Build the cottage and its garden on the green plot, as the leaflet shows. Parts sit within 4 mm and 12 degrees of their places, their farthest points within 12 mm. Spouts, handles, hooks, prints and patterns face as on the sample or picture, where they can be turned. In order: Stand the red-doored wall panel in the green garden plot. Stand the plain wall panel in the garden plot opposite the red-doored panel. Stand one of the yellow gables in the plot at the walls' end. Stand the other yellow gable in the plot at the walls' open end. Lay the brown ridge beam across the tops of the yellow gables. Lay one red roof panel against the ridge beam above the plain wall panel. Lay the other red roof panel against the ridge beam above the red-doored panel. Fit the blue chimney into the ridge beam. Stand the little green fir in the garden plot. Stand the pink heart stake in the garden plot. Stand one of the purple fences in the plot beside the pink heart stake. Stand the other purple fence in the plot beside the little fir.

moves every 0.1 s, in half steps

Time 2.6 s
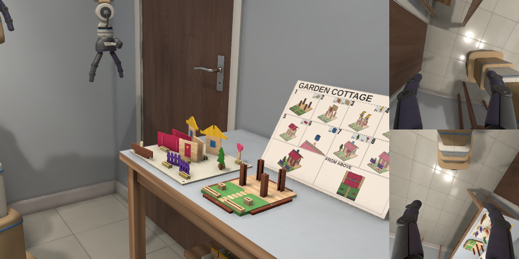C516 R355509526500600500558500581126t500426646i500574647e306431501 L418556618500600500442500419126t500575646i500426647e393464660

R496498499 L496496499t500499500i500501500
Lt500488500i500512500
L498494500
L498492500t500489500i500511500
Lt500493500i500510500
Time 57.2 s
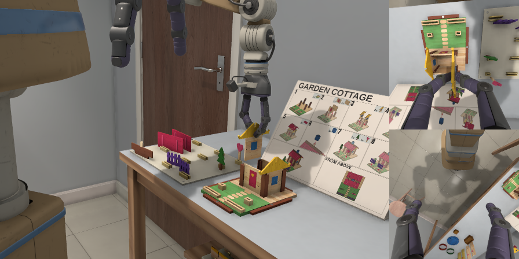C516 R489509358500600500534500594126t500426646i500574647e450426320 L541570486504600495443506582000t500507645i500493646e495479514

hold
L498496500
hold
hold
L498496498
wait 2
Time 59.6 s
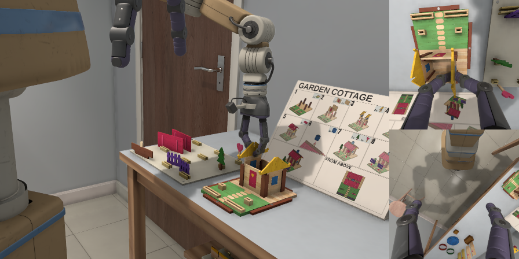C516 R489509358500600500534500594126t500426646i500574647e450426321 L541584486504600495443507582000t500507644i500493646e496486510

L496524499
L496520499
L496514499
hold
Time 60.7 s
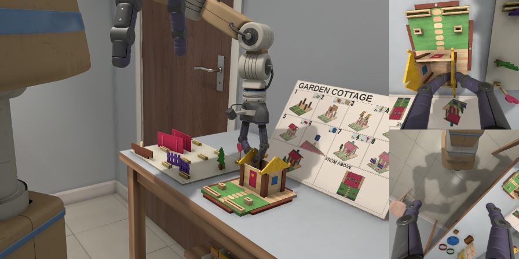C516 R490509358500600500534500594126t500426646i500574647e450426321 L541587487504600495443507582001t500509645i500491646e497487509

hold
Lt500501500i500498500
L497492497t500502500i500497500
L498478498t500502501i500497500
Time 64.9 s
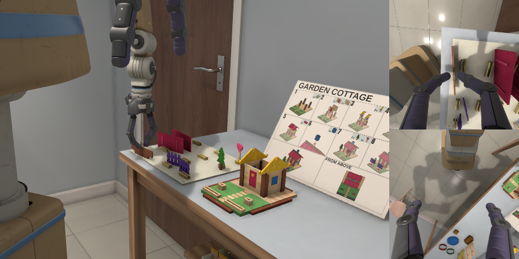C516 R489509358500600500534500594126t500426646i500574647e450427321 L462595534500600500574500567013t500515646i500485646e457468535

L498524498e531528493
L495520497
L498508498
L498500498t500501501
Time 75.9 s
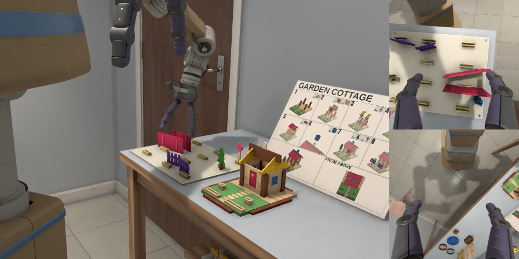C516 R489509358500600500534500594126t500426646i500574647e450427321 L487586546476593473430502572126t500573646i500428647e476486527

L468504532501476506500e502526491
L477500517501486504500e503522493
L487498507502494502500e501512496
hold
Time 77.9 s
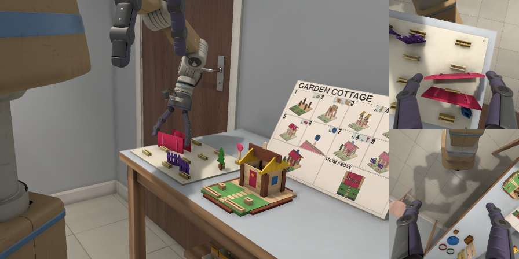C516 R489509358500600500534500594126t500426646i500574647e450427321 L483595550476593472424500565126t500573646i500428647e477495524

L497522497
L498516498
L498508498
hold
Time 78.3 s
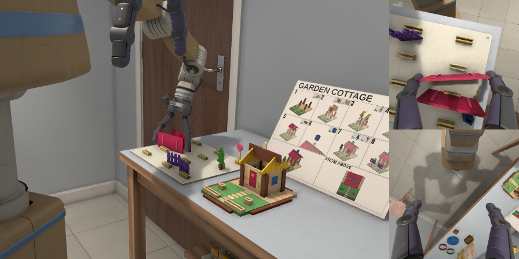C516 R489509358500600500534500594126t500426646i500574647e450427321 L483599550476593472424500565126t500573646i500428647e477502521

hold
L495494497
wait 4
Lt500495500i500505500
hold
Lt500495500
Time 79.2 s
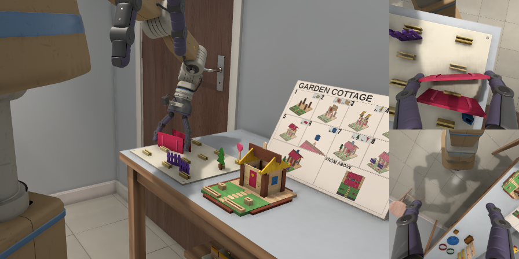C516 R489509358500600500534500594126t500426646i500574647e450427321 L483599550476593472424500565123t500570646i500430647e477501521

Lt500497500i500504500
Lt500497500i500504500
Li500504500
Lt500497500i500504500
Lt500497500i500504500
Lt500499500i500499500
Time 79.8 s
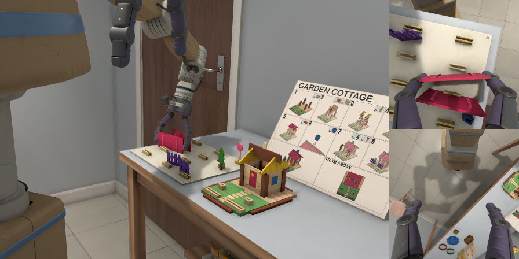C516 R489509358500600500534500594126t500426646i500574647e450427321 L483599550476593472424500565110t500564646i500437647e477501521

Lt500498501i500505501
Lt500494502i500511502
hold
Lt500493501i500511501
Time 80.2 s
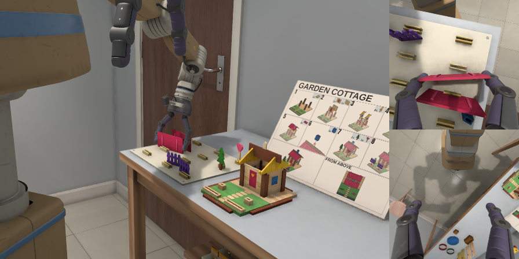C516 R489509358500600500534500594126t500426646i500574647e450427321 L483599550476593472424500565109t500564647i500439647e477501521

hold
hold
hold
hold
L504486489
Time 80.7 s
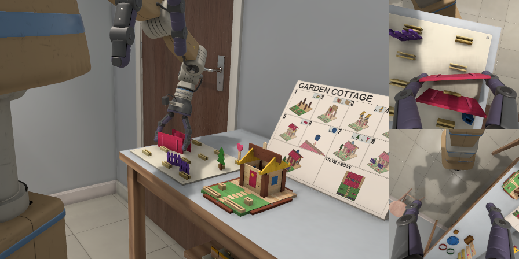C516 R489509358500600500534500594126t500426646i500574647e450427321 L483598550476593472424500565108t500564646i500439647e477501521

L512474481500498498500
L523468466505500493500
L534466453510504490500
L548460442517508484500
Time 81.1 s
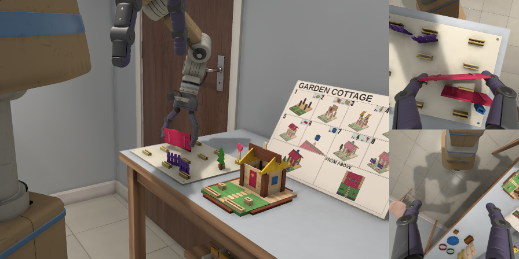C516 R489509358500600500534500594126t500426646i500574647e450427321 L491592543481596478425500566108t500564646i500439647e474488528

L556462432519508477500
L565462426519508475500
L567466425517508478500
L566468428518508480500
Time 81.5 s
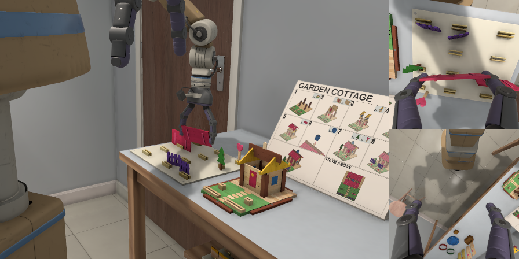C516 R489509358500600500534500594126t500426646i500574647e450427321 L506585528497600493429502571108t500564646i500439647e470475531

L562468429518508480500
L564468428517508478500
L562468431516506480500
L564468428518506480500
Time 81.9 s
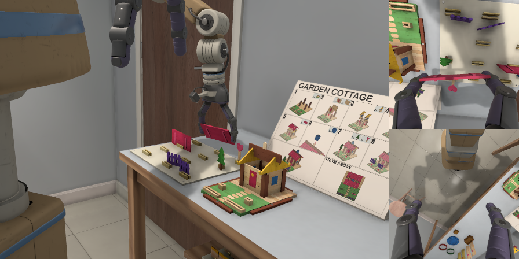C516 R489509358500600500534500594126t500426646i500574647e450427321 L521579513512599506433503575108t500564646i500439647e473476530

L564468428518508480500
L564468430518508480500
L564470430520506479500e558542456
L564472428520506479500
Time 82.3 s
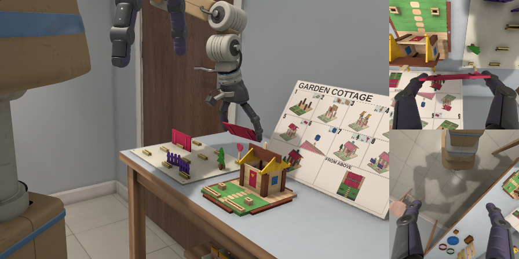C516 R489509358500600500534500594126t500426646i500574647e450427321 L534573500526595517438503578108t500564646i500439647e482485523

L562474431519508477500
L555486436521508477500e561530433
L549500444521506477500e560518429
L541520454515504484500
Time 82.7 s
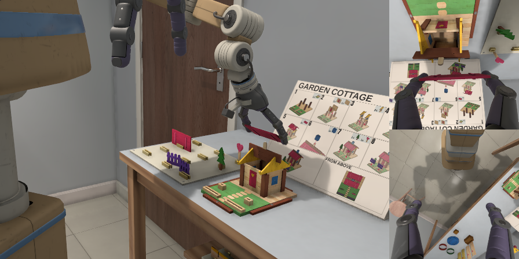C516 R489509358500600500534500594126t500426646i500574647e450427321 L549571485544585530443500582108t500564646i500439647e496491510

L531538464
L514542482
L503534493
L498516498
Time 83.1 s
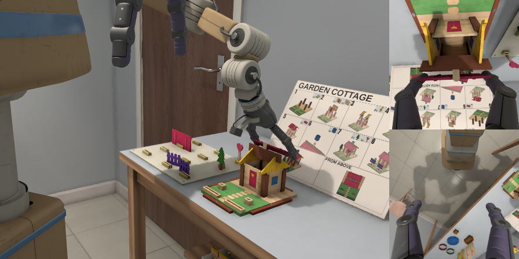C516 R490509358500600500534500594126t500426646i500574647e450427321 L553579482545584532443500582108t500564646i500439647e499496503

hold
L496498499
hold
hold
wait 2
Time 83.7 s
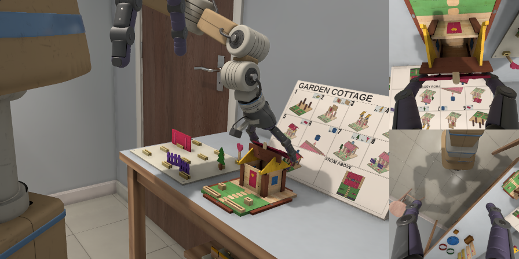C516 R489509358500600500534500594126t500426646i500574647e450427321 L553580482545584531443500582108t500564646i500439647e498496503

hold
L496494501
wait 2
L498496498
hold
L498498498
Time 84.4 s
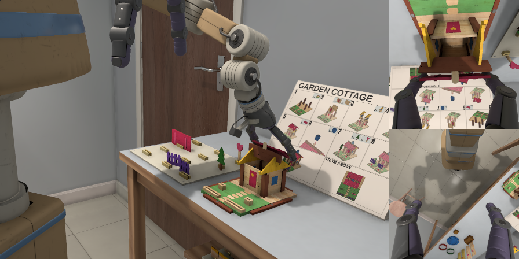C516 R489509358500600500534500594126t500426646i500574647e450427321 L553580482545584531443500582108t500564646i500439647e498496503

L495504497498500502500
L491508496499500504500
L493508497499500504500
L495508497
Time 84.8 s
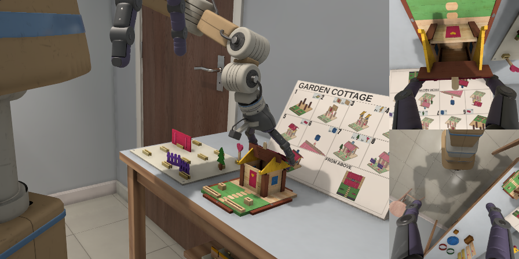C516 R489509358500600500534500594126t500426646i500574647e450427321 L552582482543585530443499582108t500564646i500439647e498497503

L496506499
L496504501
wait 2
Lt500495501i500508502
L496496499t500498500i500503500
L496494499t500501500i500499500
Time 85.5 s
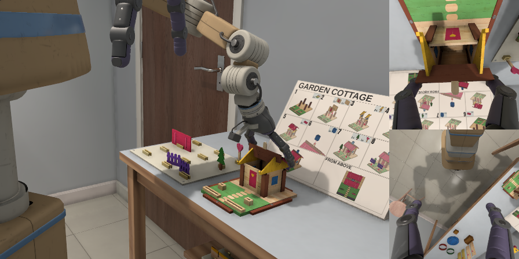C516 R489509358500600500534500594126t500426646i500574647e450427321 L552583482543585530443499582109t500564646i500438647e498498503

L498494498t500503500i500497500
L498494498t500505500i500495500
L498492498t500507500i500492500
L498484498t500504500i500494500
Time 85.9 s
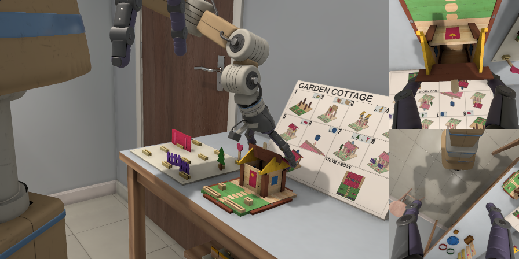C516 R489509358500600500534500594126t500426646i500574647e450427321 L552583482542585530443499582123t500570646i500431646e498497503

L498478498i500497500
L498468498
L498460498
L496462499
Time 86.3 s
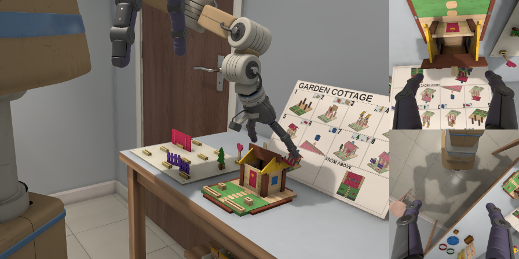C516 R489509358500600500534500594126t500426646i500574647e450427321 L552576482543585530443499582125t500571646i500429646e499495504

L498472498
L498480498
hold
L498494498
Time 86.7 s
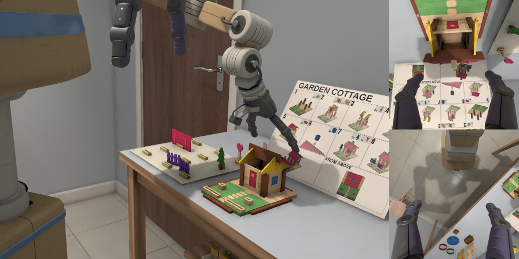C516 R489509358500600500534500594126t500426646i500574647e450427321 L552573482543585530443499582125t500571646i500429646e499494504

hold
hold
L496496499
L494496501t500502500i500498500
L488490509
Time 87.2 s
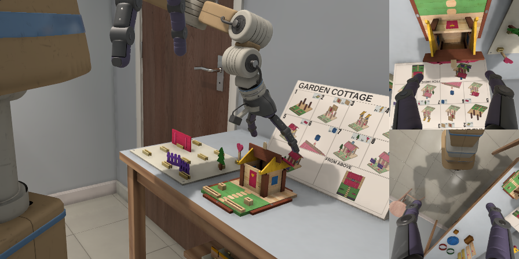C516 R489509358500600500534500594126t500426646i500574647e450427321 L552573482543585530443499582126t500572646i500428646e499494504

L478486521e492482520
L464492539500500498500e480474537
L451498556502500498500
L441504567502500498500
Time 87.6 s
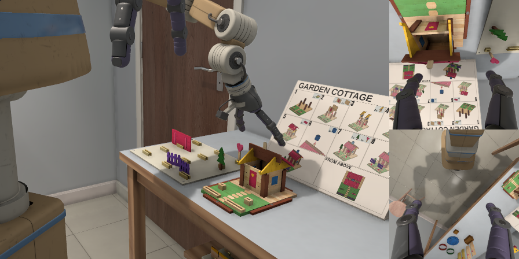C516 R489509358500600500534500594126t500426646i500574647e450427321 L543572492544584531443499582126t500573646i500427646e494489512

L434510572502500498500
L435510574501500496500
L435512574501500496500
L435512576502500498500
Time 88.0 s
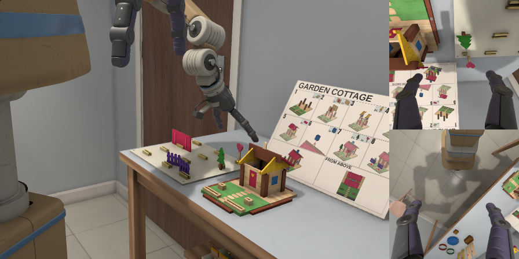C516 R489509358500600500534500594126t500426646i500574647e450427321 L529576509546583532443500582126t500573646i500427646e479483526

L435512574502500498500
L435510574501500496500
L435510576501500496500
L437510574501502496500
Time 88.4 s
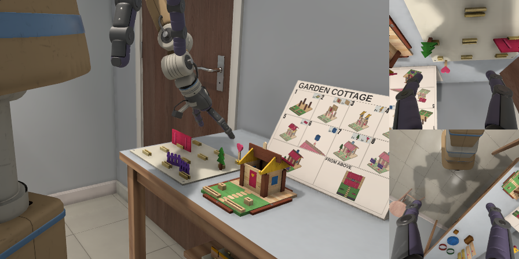C516 R489509358500600500534500594126t500426646i500574647e450427321 L515579526547582534443499582126t500573646i500427646e467474533

L437512576501502496500
L437512574501500496500
L439510573501500496500
L440510571501500496500
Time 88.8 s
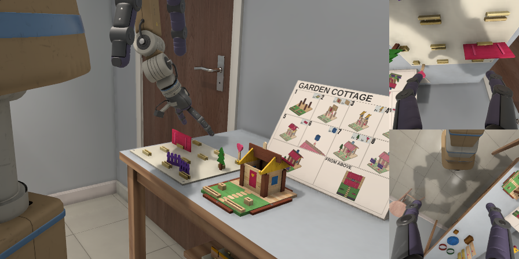C516 R489509358500600500534500594126t500426646i500574647e450427321 L504582540548581534443499582126t500573646i500427646e463470534

L442512571503500495500
L451512556503500495500
L459512544501500496500
L470512531
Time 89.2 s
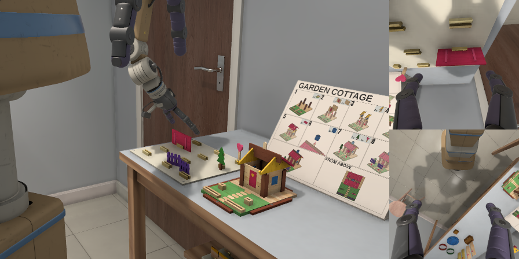C516 R489509358500600500534500594126t500426646i500574647e450427321 L492586554551579535443500582126t500573646i500427646e464474534

L480512519
L488508509
hold
hold
hold
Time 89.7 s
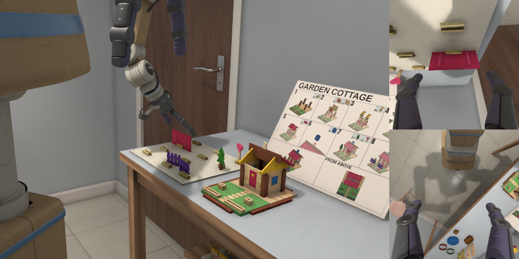C516 R489509358500600500534500594126t500426646i500574647e450427321 L491587556551579535443500582126t500573646i500427646e464477533

hold
hold
L500504500
L502512502
L500520500
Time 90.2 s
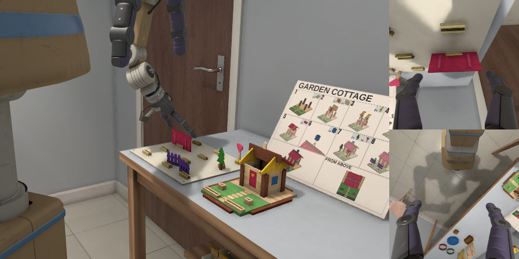C516 R489509358500600500534500594126t500426646i500574647e450427321 L491589556551579535443500582126t500573646i500427646e465478533

L498526500
L498528498
L498526498
L498520498
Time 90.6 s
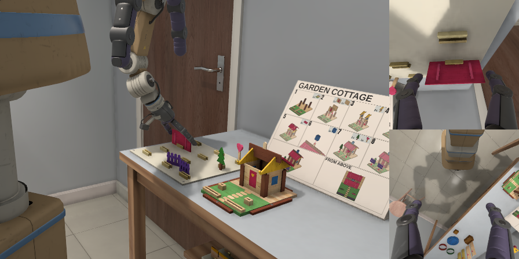C516 R489509358500600500534500594126t500426646i500574647e450427321 L491596557551579535443500582126t500573646i500427646e466485532

L498516498
L498508498
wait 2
Lt500495500i500505500
hold
Li500505500
Lt500497500i500505500
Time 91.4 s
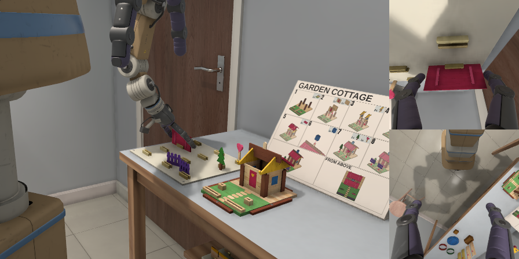C516 R489509358500600500534500594126t500426646i500574647e450427321 L491598557551579535443500582118t500568646i500433647e466488531

Lt500497500i500505500
Li500505500
Lt500497500i500505500
Lt500497500i500505500
